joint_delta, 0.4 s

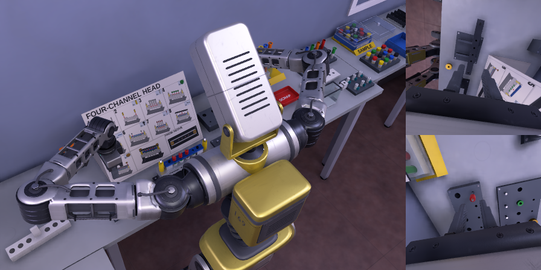R joints 91 53 -110 80 -85 71 -66, 499 -345 119, 0 0 -100, -100 -3 0, 27. L joints 106 67 -113 122 91 -80 -34, 364 272 187, 0 0 -100, 100 3 0, 36. Torso joints 467. Base. Camera -383 428 1216, 54 -37 -76, -53 -84 3

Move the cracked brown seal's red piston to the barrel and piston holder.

R553491490639489526644500 L499500500500499501500500 B500500500
